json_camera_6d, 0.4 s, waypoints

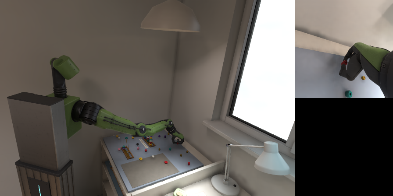R 248 379 1449, -4 94 33, 100 3 3, 3, tips 18 33 106, 19 58 109, 6 44 67, -10 41 59. Base. Camera 1624, 7 -94 -33
{"arm": {"position": [0.248, 0.379, 1.449], "rotation": [-0.015, -0.335, 0.942, 0.999, 0.035, 0.028], "gripper": 0.003, "thumb": [0.018, 0.033, 0.106], "index": [0.019, 0.058, 0.109], "middle": [0.006, 0.044, 0.067], "ring": [-0.010, 0.041, 0.059]}, "base": [0.000, 0.000, 0.000]}

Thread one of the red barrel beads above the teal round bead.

{"arm": {"position": [0.251, 0.340, 1.435], "rotation": [-0.015, -0.336, 0.942, 0.999, 0.034, 0.028], "gripper": 0.000, "thumb": [0.018, 0.035, 0.105], "index": [0.019, 0.054, 0.107], "middle": [0.006, 0.044, 0.067], "ring": [-0.010, 0.041, 0.059]}, "base": [0.000, 0.000, 0.001]}
